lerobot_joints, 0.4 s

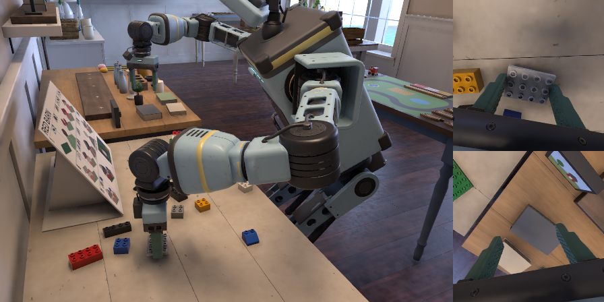R joints 141 49 -103 92 101 -90 -30, 559 -304 179, 1 0 -100, 95 -32 0, 77. L joints 120 72 -99 102 -93 78 -149, 485 434 27, 0 0 -100, -2 100 0, 63. Torso joints 320. Base. Camera 427 1065 561, -13 -89 -44, -99 13 3
{"right_j1.pos": 140.6, "right_j2.pos": 49.4, "right_j3.pos": -102.9, "right_j4.pos": 92.0, "right_j5.pos": 101.4, "right_j6.pos": -89.9, "right_j7.pos": -29.9, "right_grip.pos": 70, "left_j1.pos": 119.7, "left_j2.pos": 72.0, "left_j3.pos": -99.4, "left_j4.pos": 101.6, "left_j5.pos": -93.4, "left_j6.pos": 77.8, "left_j7.pos": -148.8, "left_grip.pos": 57, "t1.pos": 319.5, "forward.pos": 0.0, "left.pos": 0.0, "turn_left.pos": 0.0}

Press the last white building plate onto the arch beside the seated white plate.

{"right_j1.pos": 140.6, "right_j2.pos": 49.5, "right_j3.pos": -102.9, "right_j4.pos": 92.0, "right_j5.pos": 101.4, "right_j6.pos": -89.9, "right_j7.pos": -29.9, "right_grip.pos": 70, "left_j1.pos": 123.4, "left_j2.pos": 66.9, "left_j3.pos": -98.8, "left_j4.pos": 111.2, "left_j5.pos": -92.6, "left_j6.pos": 81.9, "left_j7.pos": -121.3, "left_grip.pos": 48, "t1.pos": 319.8, "forward.pos": 0.0, "left.pos": 0.0, "turn_left.pos": 0.0}
